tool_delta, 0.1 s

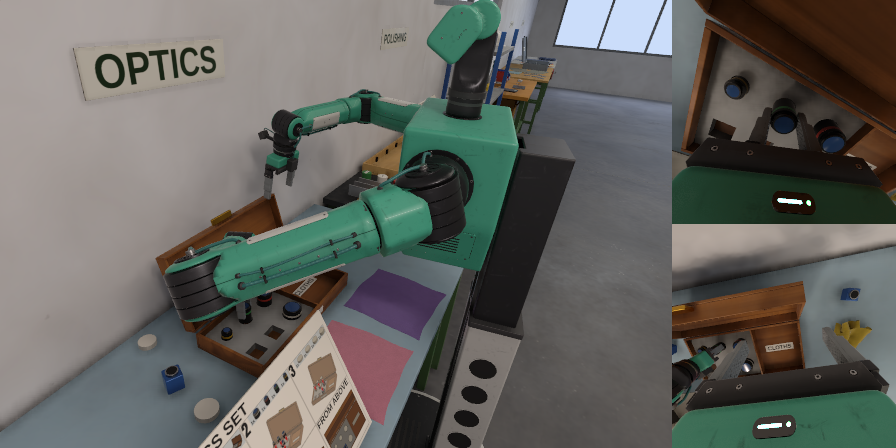R -148 524 1165, -14 99 6, 46 1 89, 110. L -208 764 869, 1 100 0, 14 0 99, 36. Base. Camera 829, 3 48 88, 100 -6 0

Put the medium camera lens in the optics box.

R500500500 L500500506500500500490 B500500500
